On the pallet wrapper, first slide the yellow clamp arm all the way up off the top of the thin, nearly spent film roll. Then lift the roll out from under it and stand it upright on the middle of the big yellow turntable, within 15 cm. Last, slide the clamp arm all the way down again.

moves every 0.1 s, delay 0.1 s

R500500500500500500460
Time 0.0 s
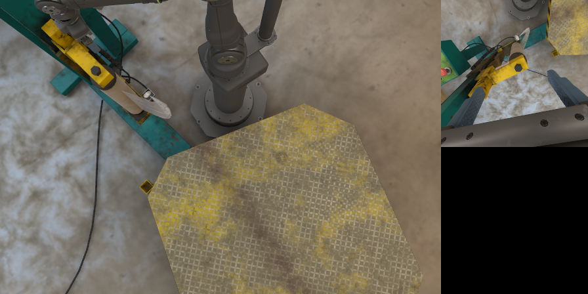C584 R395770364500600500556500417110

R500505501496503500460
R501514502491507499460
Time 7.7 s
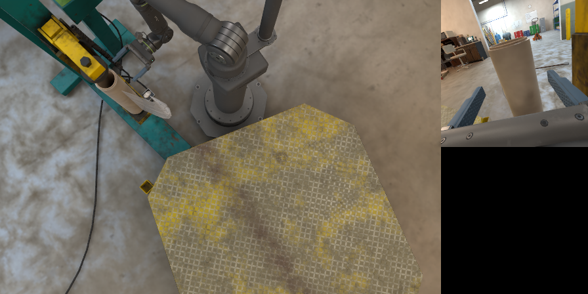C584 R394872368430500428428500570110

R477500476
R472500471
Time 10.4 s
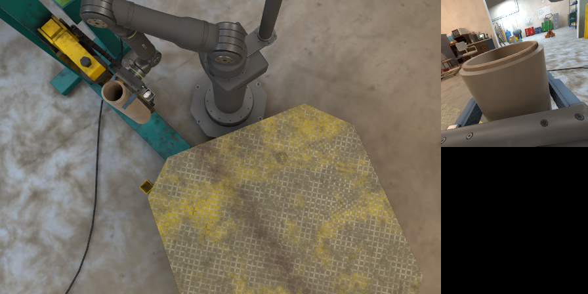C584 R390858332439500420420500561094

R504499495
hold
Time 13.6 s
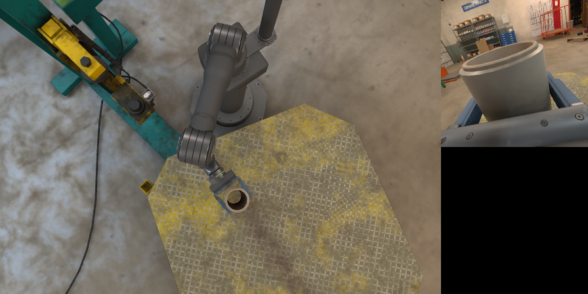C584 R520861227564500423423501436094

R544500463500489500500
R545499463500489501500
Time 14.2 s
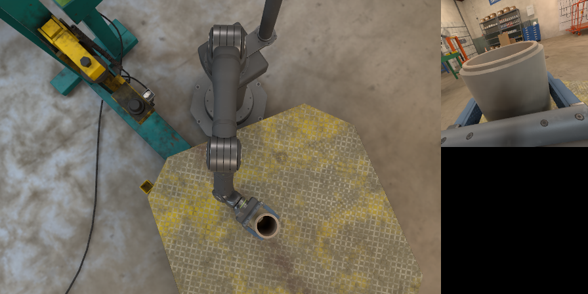C584 R549862205580500441441500420094

R544500462499490501500
R541501464499491501500
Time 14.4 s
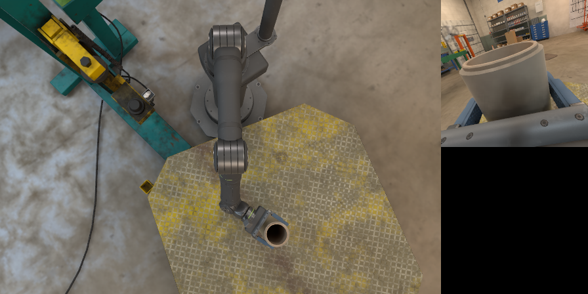C584 R559863198585500447447501415094

R538503466499493501500
R534506469500495500500
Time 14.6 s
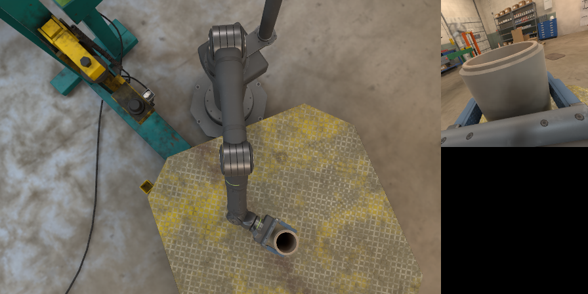C584 R568864191588500453453500412094

R529508473500496500500
R523511477500497500500
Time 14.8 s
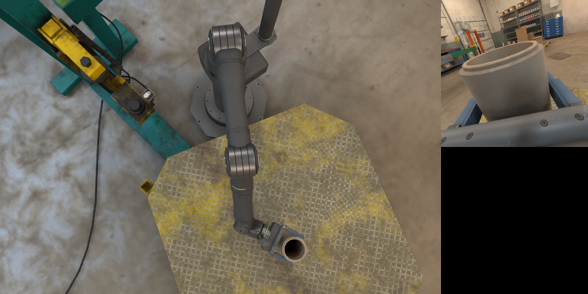C584 R575865185590500457457500410094

R518512481500498500500
R511512486500499500500
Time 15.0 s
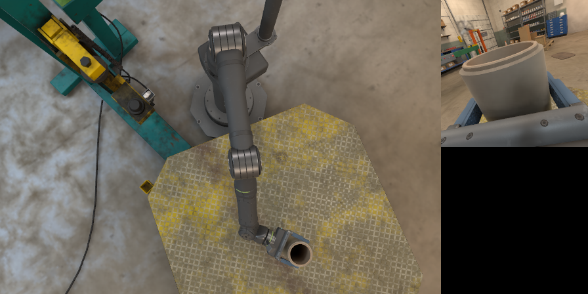C584 R580868181591500459459500409094

R507511490
R503509494
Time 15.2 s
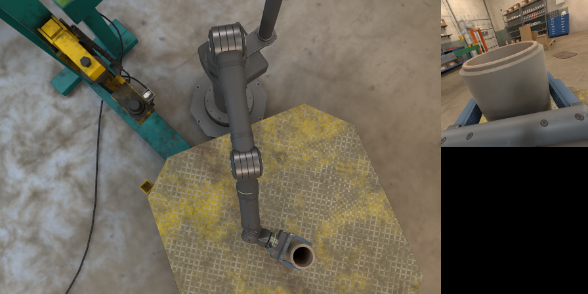C584 R583871178592500460460500408094

R501507496500500500500
R499504498
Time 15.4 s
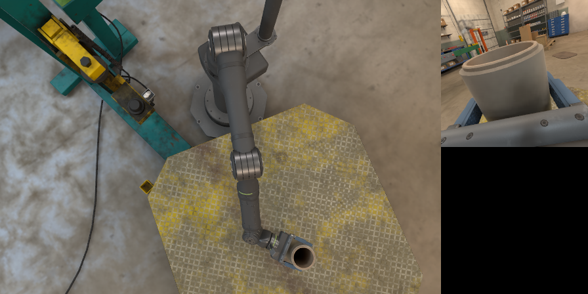C584 R584873177592500460460500408094

hold
hold
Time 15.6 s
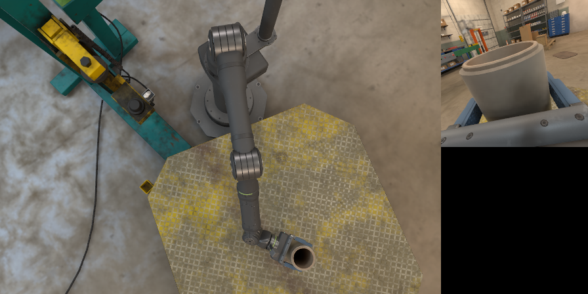C584 R584873177592499460460500408094

R499503501500500501516
hold
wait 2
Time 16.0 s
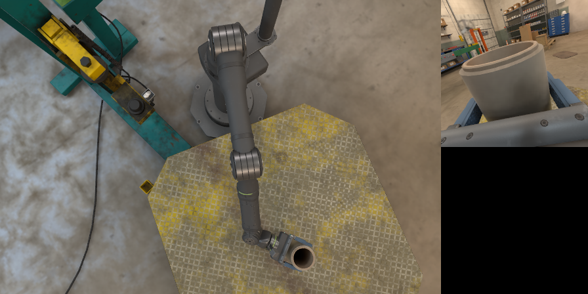C584 R584873177592500460460500408101

R498499500
R488496505
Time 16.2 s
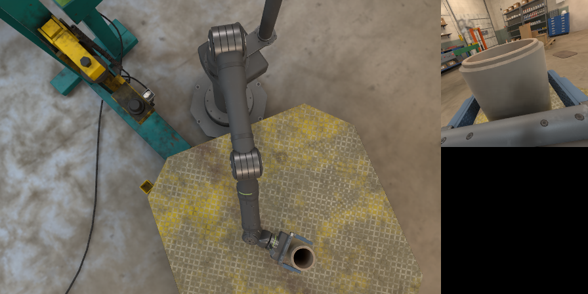C584 R583874177592500460460500408110

R476493510
R463489516
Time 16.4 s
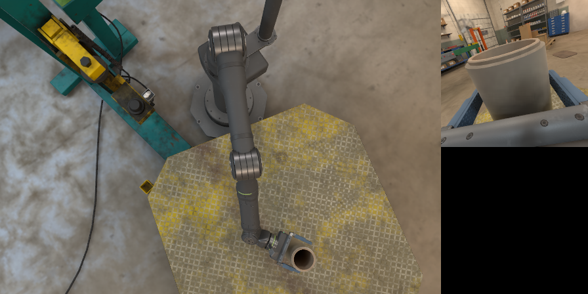C584 R582873178592500460460500408110

R454487521
R451485525500501500500
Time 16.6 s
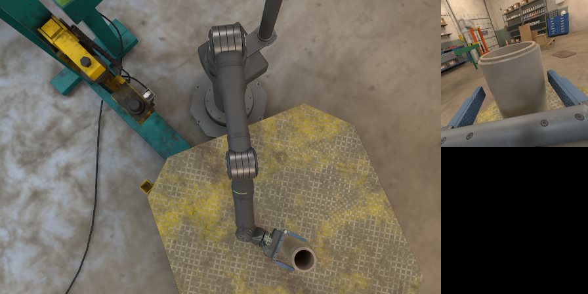C584 R574871181592500460460500408110

R450484529500503500500
R453482533500505500500
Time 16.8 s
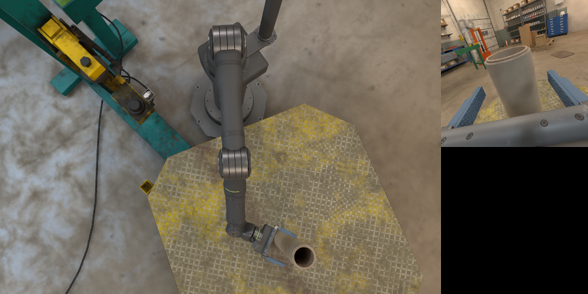C584 R564868186591500459459500409110

R456481536500507500500
R458481537500508499500
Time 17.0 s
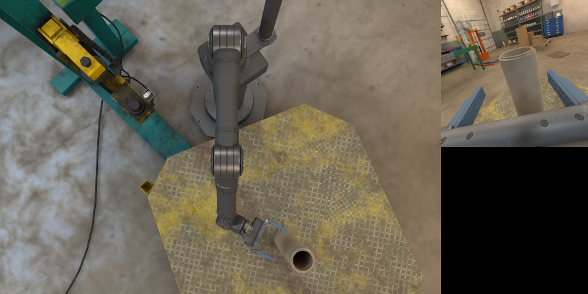C584 R554865192590500456456500410110

R458482538500509500500
R457482539500509500500
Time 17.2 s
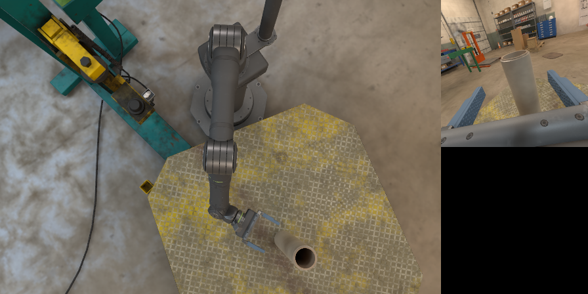C584 R546861200587500450450500413110

R459482538500509500500
R458481538500509500500
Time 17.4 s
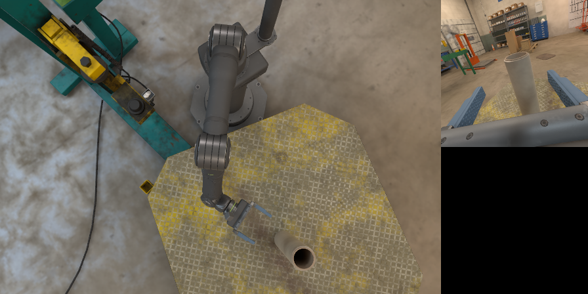C584 R537857208583500444444500417110

R459481537500509500500
R458481538499509499500
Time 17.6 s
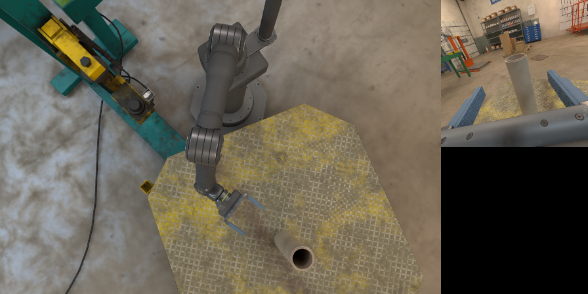C584 R528853216579501439439500421110

R458482538500508499460
R458482538500508500460
